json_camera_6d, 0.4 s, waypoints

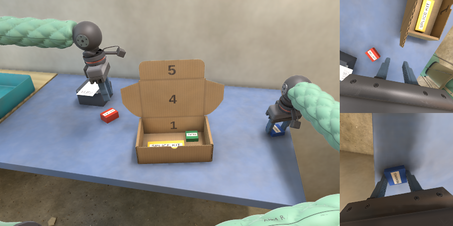R 396 59 1019, -2 65 76, -98 14 -15, 50. L -215 -65 947, 17 81 56, 2 56 -82, 35. Camera 1466, -3 -82 -57
{"right": {"position": [0.396, 0.059, 1.019], "rotation": [0.205, 0.748, -0.631, -0.978, 0.141, -0.151], "gripper": 0.050}, "left": {"position": [-0.215, -0.065, 0.947], "rotation": [0.985, -0.152, -0.080, 0.020, 0.565, -0.825], "gripper": 0.035}}

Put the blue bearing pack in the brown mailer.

{"right": {"position": [0.384, -0.005, 0.969], "rotation": [0.201, 0.749, -0.631, -0.979, 0.139, -0.148], "gripper": 0.046}, "left": {"position": [-0.216, -0.065, 0.946], "rotation": [0.985, -0.152, -0.080, 0.020, 0.564, -0.825], "gripper": 0.035}}
